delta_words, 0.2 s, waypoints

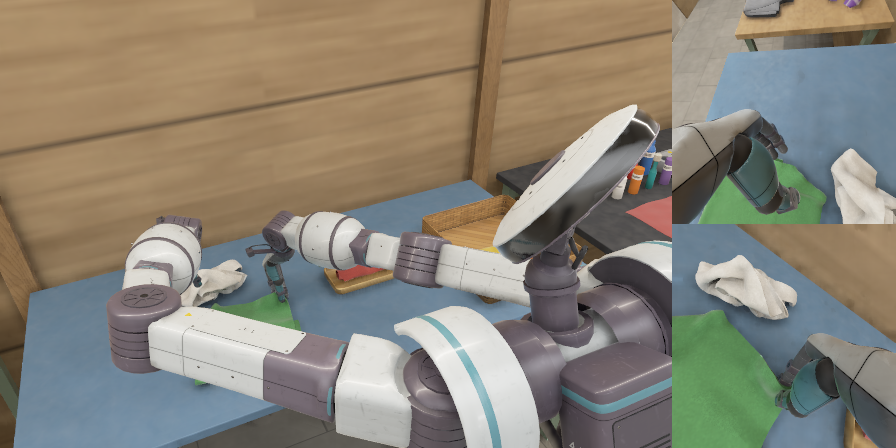R -214 1054 1239, 14 94 -33, -36 35 86, 0, tips 22 47 154, 31 64 155, 5 61 153. L -449 946 1122, 16 84 52, 56 -51 65, 61, tips 22 -17 153, 30 -98 155, 6 -98 154. Base. Camera 1898, -2 55 84, 100 4 0

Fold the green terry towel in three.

R up 3 away 5 tipaway 1 open 28t499483499i499521499m500522501 L left 1 near 1 close 1t500501500m500501501 B500500500
